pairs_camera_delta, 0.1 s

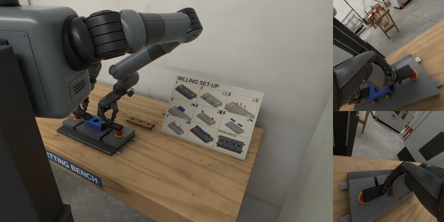R -265 37 1004, -2 87 49, -97 11 -22, 9, tips 17 34 123, 24 58 125, 6 63 125, -13 42 57. L -418 -9 1079, -1 88 48, 38 -44 81, 8, tips 17 -32 124, 25 -61 125, 6 -53 124, -14 -42 56. Base. Camera 637, 2 -87 -49

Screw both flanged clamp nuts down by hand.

R: position x=+0 y=-1 z=+2 rotation rx=+0.3 ry=-0.2 rz=-0.2 grip=-9 thumb thumb_x=+0 thumb_y=+4 thumb_z=-1 index index_x=+0 index_y=-2 index_z=-1 middle middle_x=+0 middle_y=-2 middle_z=-1 ring ring_x=+0 ring_y=-1 ring_z=+0 | L: position x=+0 y=+0 z=+1 rotation rx=+0.1 ry=+0.0 rz=-0.1 grip=-8 thumb thumb_x=+0 thumb_y=-4 thumb_z=-1 index index_x=+0 index_y=+3 index_z=-1 middle middle_x=+0 middle_y=+1 middle_z=-1 ring ring_x=+0 ring_y=+1 ring_z=+0 | base forward=+0 left=+0 turn_left=+0.0
